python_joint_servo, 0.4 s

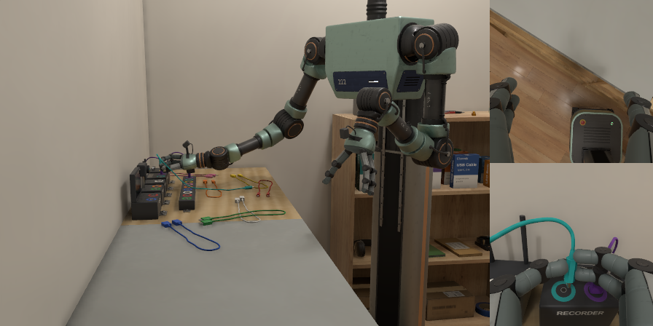R joints -2 30 71 99 27 17, 571 -599 900, 82 -57 -10, -55 -82 19, 4, tips 0 -11 128, 12 10 130, -12 9 131. L joints -9 -1 136 -1 -102 89, 416 235 950, 41 0 -91, 0 -100 0, 126, tips 0 75 145, 12 -74 147, -12 -74 147. Torso joints 772. Base. Camera 1347 1129 1228, -55 -81 -17, -83 56 -1
right.servo_j([-0.029, 0.530, 1.248, 1.734, 0.478, 0.297])
right.gripper.move(0.004)
right.move_thumb(0.000, -0.011, 0.128)
right.move_index(0.012, 0.010, 0.130)
right.move_middle(-0.012, 0.009, 0.131)
left.servo_j([-0.163, -0.024, 2.374, -0.023, -1.788, 1.552])
left.gripper.move(0.126)
left.move_thumb(0.000, 0.075, 0.145)
left.move_index(0.012, -0.074, 0.147)
left.move_middle(-0.012, -0.074, 0.147)
torso.move(0.772)
base.move(0.000, 0.000, 0.000)

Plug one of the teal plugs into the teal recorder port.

right.servo_j([0.028, 0.469, 1.195, 1.707, 0.563, 0.281])
right.gripper.move(0.000)
right.move_thumb(0.000, 0.007, 0.115)
right.move_index(0.012, -0.004, 0.120)
right.move_middle(-0.012, -0.009, 0.119)
left.servo_j([-0.165, -0.023, 2.375, -0.021, -1.788, 1.553])
